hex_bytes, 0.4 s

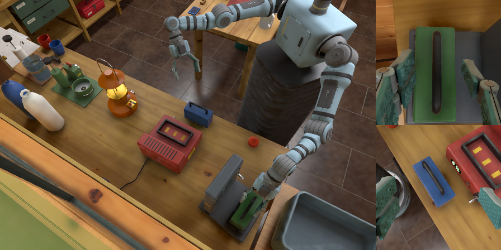R -33 826 789, 28 79 -55, -89 1 -45, 96. L 213 965 207, -39 83 -39, -78 -8 62, 57. Camera 2008, -3 85 52, 100 4 0

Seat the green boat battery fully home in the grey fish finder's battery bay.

80080180080080080033A89880D43E8008008004C5
